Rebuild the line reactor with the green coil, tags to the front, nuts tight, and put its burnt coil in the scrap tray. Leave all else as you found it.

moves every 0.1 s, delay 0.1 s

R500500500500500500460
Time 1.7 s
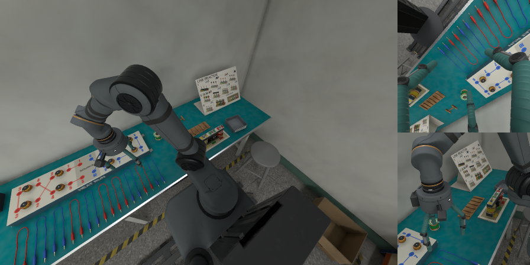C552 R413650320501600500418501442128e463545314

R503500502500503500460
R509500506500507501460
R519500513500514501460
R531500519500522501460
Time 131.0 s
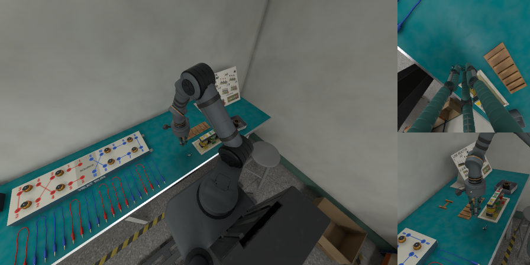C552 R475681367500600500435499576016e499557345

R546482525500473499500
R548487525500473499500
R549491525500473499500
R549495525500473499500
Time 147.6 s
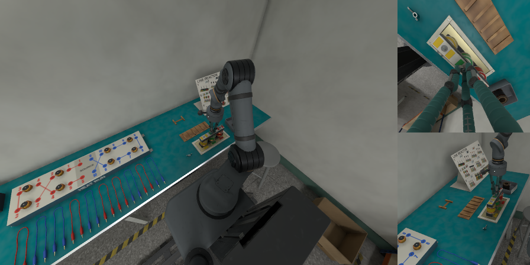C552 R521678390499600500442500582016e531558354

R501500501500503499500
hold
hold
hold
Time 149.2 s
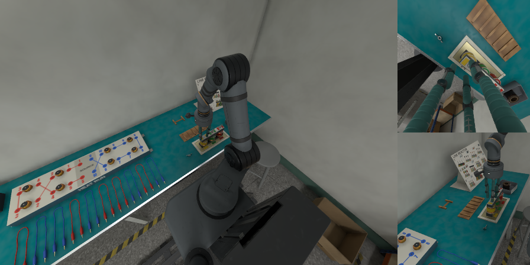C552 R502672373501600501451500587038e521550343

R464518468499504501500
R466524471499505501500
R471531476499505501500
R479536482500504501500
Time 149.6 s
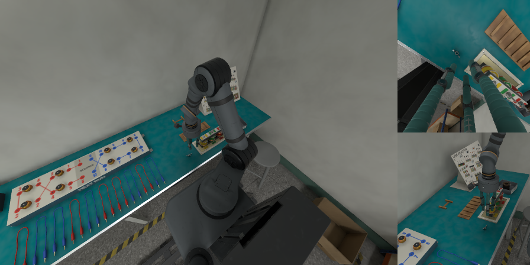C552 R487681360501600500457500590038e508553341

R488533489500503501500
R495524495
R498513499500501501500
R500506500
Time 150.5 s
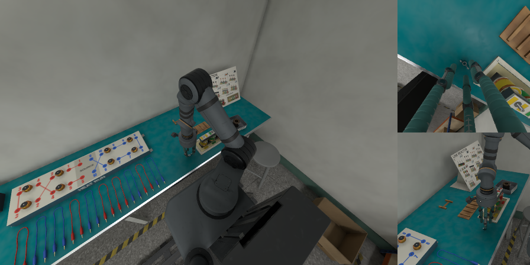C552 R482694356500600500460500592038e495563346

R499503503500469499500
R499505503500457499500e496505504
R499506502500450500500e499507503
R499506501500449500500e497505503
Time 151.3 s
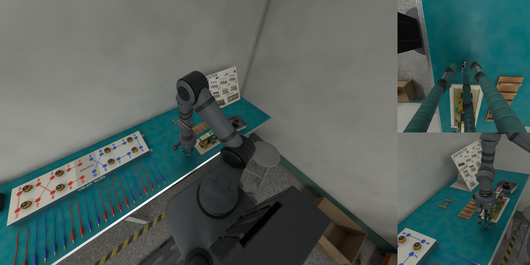C552 R482699357500600499401501514038e493567349

R500511500
R500506500
R500502500
hold
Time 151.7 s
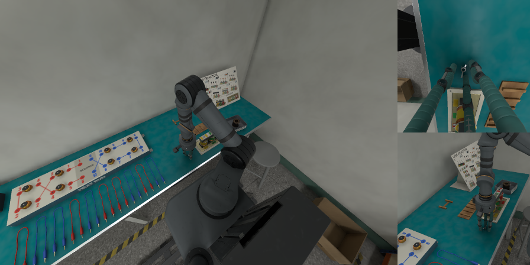C552 R482704357500600499401501513038e490571351

hold
R500500500500500500461
hold
hold
hold
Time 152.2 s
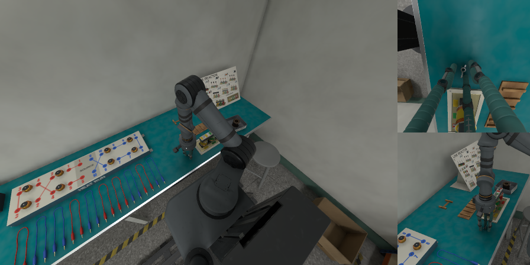C552 R482704357500600500401500513034e490571351

hold
hold
hold
hold
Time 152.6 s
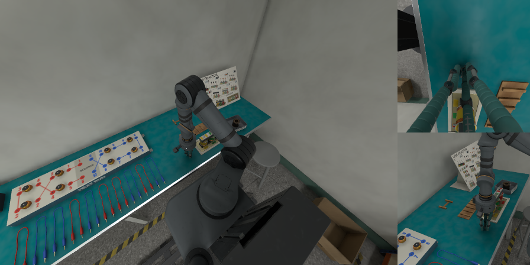C552 R482704357500600500401500513017e490571351

R500497500
R500493500
R500484500500494500500e513489490
R501475501500484500500
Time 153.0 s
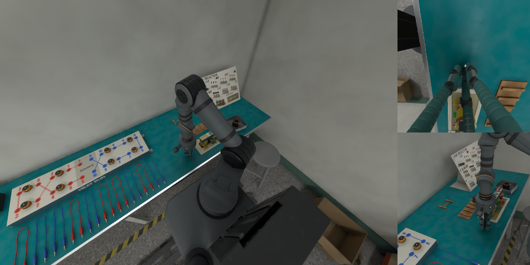C552 R482702357500600500401500513016e491570350

R504465504500475500500
R508458509500469500500
R514457515500465499500
R521461522500464499500
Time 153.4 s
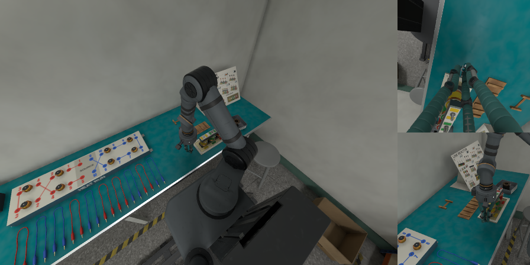C552 R483688359499600500402499479016e501559344

R526469529500464499500
R530478534500463499500
R531487535500465499500
R530494534501468499500
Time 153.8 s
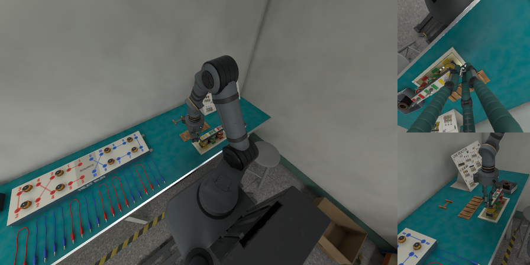C552 R494674371499600499428499431016e515551343

R524499527501474499500
R515503516501483499500
R507505508501491499500
R502503503501496499500
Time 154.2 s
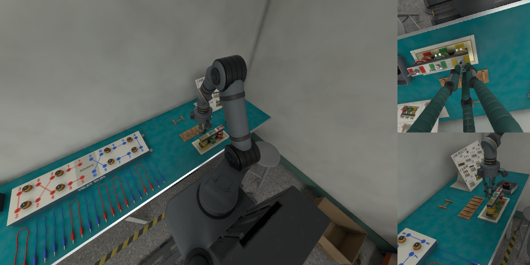C552 R504673382500600499459499409016e521553348

R500501501500498500500
R500500500
hold
hold
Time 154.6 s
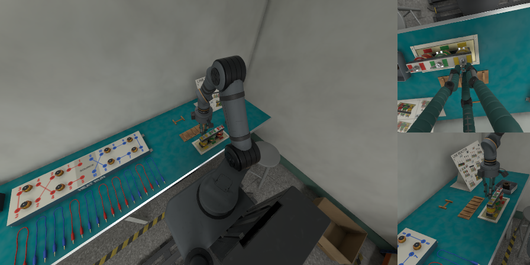C552 R504673383500600500463500407016e521554348

hold
hold
R503501494
R506502489
R505502492
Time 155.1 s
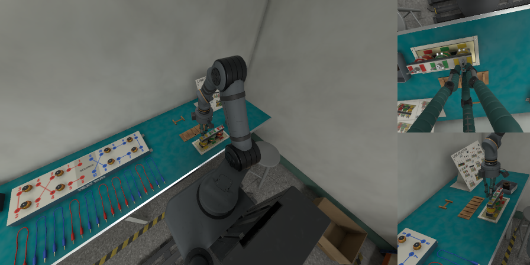C552 R505674381500600500463500407016e521554348

R502502497
R499504500
R499505500
R500505500
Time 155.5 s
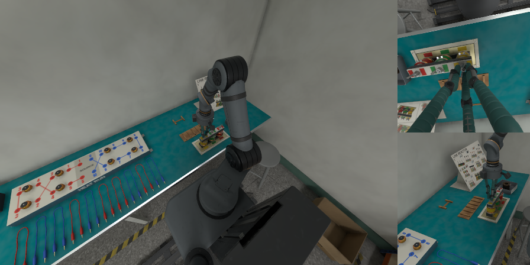C552 R506675380500600499462500407016e522553347

R500505500500503500500
R500505500500517500500
R500504500500533500500
R501502500500545500500
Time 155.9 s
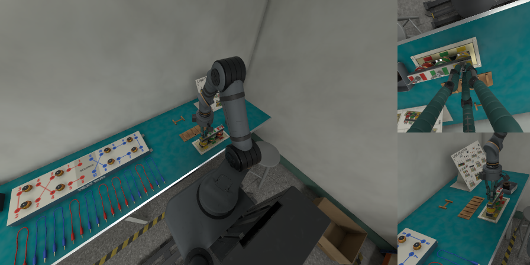C552 R506677380500600500447500415016e521555349

R501501500500552501500e503501499
R501501500500555501500
R501501499501556501500
R500500499501555501500
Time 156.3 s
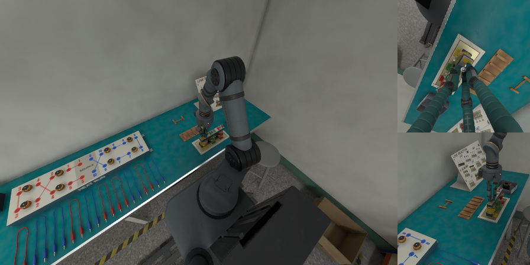C552 R506677380501600499403501477016e521555349

R500500499500555501500
R500498499500555501500
R500497499501554501500
R500496499501549501500e503498496
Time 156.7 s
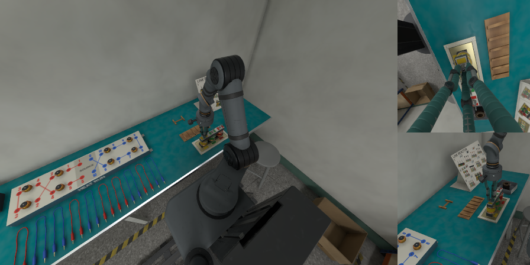C552 R507677380501600499417501555016e520554350

R500495499501541501500e504498495
R500495500501525501500
hold
hold
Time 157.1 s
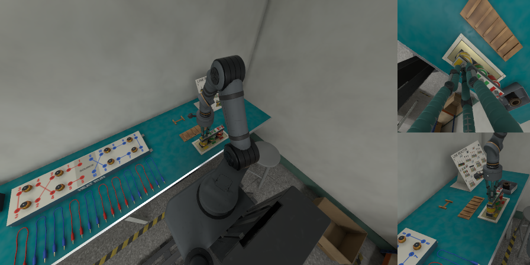C552 R507677379501600499453501588016e521554349

hold
R500495500501500500511
hold
hold
hold
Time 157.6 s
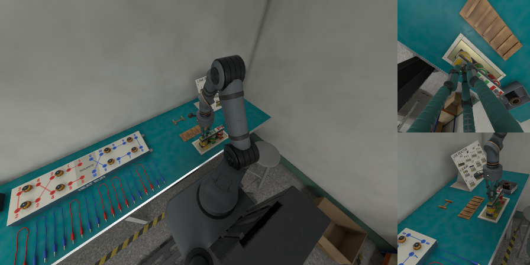C552 R507676380501600500453501588021e521554349

hold
hold
R500497499
R499493499
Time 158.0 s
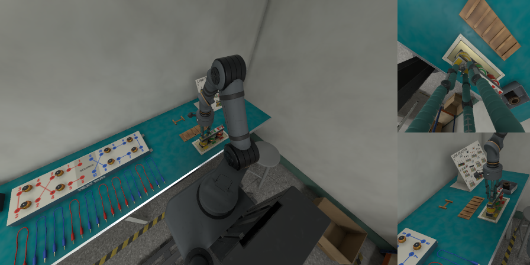C552 R507676380501600500453500588027e521553349

R499490499
R499489500
R500491500
R500496500
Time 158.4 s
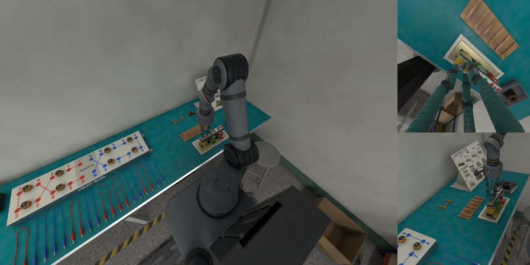C552 R507672380500600500453500588027e522551346

hold
hold
R503500505500500500473
R507500510
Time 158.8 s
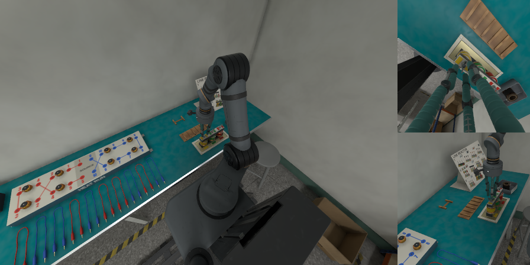C552 R507671380501600500453500588027e522551346

R509501514
R509503514
R507506508
R505509499500499500500
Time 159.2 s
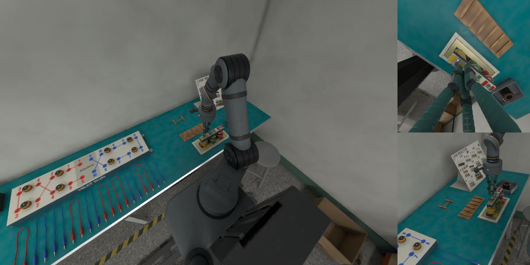C552 R510672385500600500453500588002e523553349

R505508488500494500500
R505505480500488500500
R501502476501485500500
R496501475500485500500
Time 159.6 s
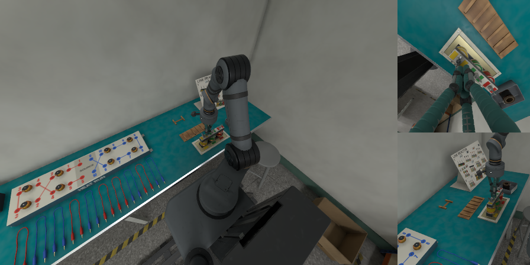C552 R512675381500600500445500584002e524553348

R486501483499485500500
R478501493499485500500
R475500502499485500500
R476500508500485500500
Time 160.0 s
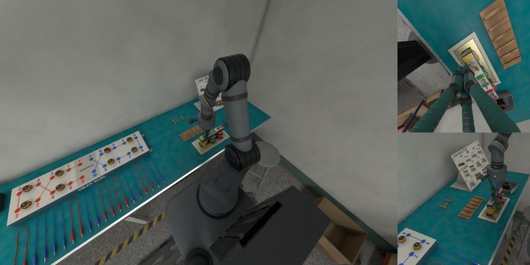C552 R507675374500600500428500569002e521551345

R485500516500485500500
R495500522500485500500
R504500525500485501500
R512500523501485500500
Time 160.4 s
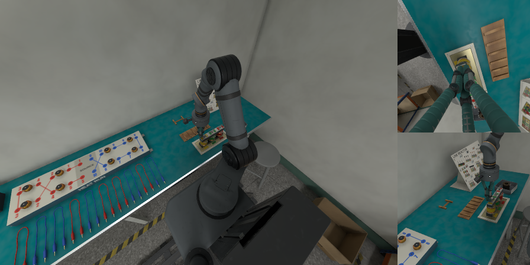C552 R501675379501600499414501551002e517553349

R519500514501485500500
R523500504501485500500
R523500493500485500500
R521500484500486499500
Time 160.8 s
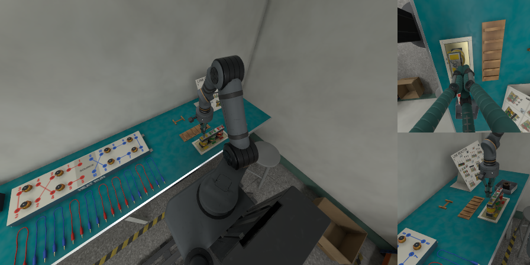C552 R507675386500600500405500530002e522555351

R513500479500486499500
R502500476500485500500
R491500479499485500500
R482501483499485499500
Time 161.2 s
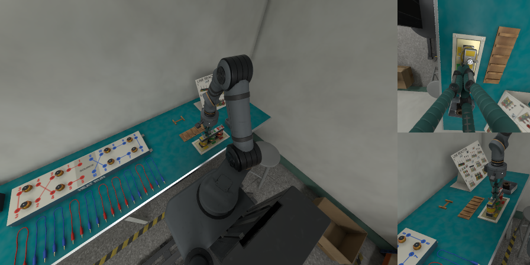C552 R512675378500600501400500508002e525552346

R476501491499485500500
R475500499499485500500
R481500510500485500500
R487500520500485501500
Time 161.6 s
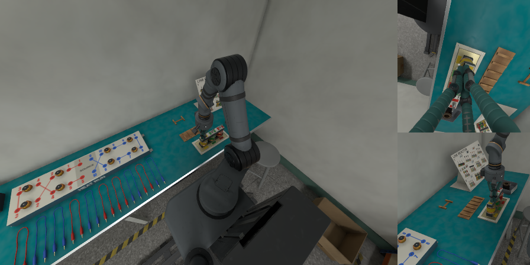C552 R504675374501600500401501485002e519552345

R494500526500485501500
R502500526501485500500
R513500517501485500500
R521500510501485500500
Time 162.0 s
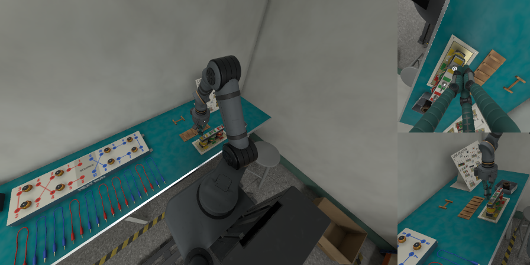C552 R501676383500600499407500463002e518555351

R526500502501485500500
R525501496500485500500
R517500486500485499500
R507500479500485499500e507496486
